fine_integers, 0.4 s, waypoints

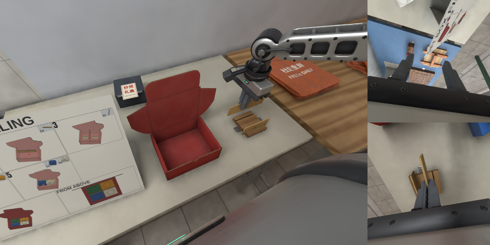R 375 -391 120, 0 0 -100, 100 -2 0, 2. L 485 328 358, -2 34 -94, -100 -4 0, 60. Base. Head -26 52. Camera 107 -33 528, 55 -27 -79, -44 -90 0
37505,-39056,12042,22453,21931,4,193,48514,32785,35751,-20778,19944,3651,5966,0,0,0,-4538,9064

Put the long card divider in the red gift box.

35250,-23970,13451,22254,21932,38,0,48529,32793,35743,-20777,19946,3647,5966,-2,2,2,-4536,9063
